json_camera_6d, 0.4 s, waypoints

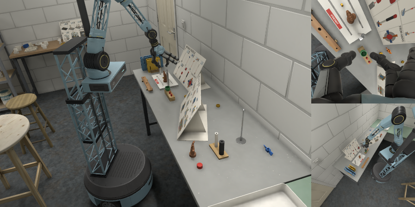R 57 -313 2032, 34 78 53, 90 -10 -42, 40, tips 0 -33 176, 30 125 157, 0 30 178, -30 125 157. Base. Camera 1034, -11 -85 -52
{"arm": {"position": [0.057, -0.313, 2.032], "rotation": [0.274, -0.619, 0.736, 0.901, -0.102, -0.422], "gripper": 0.040, "thumb": [0.000, -0.033, 0.176], "index": [0.030, 0.125, 0.157], "middle": [0.000, 0.030, 0.178], "ring": [-0.030, 0.125, 0.157]}, "base": [0.000, 0.000, 0.000]}

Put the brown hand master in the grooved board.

{"arm": {"position": [0.053, -0.261, 1.904], "rotation": [0.678, -0.551, 0.486, 0.674, 0.202, -0.711], "gripper": 0.040, "thumb": [0.000, -0.032, 0.175], "index": [0.030, 0.125, 0.157], "middle": [0.000, 0.030, 0.178], "ring": [-0.030, 0.125, 0.157]}, "base": [0.000, 0.000, 0.000]}
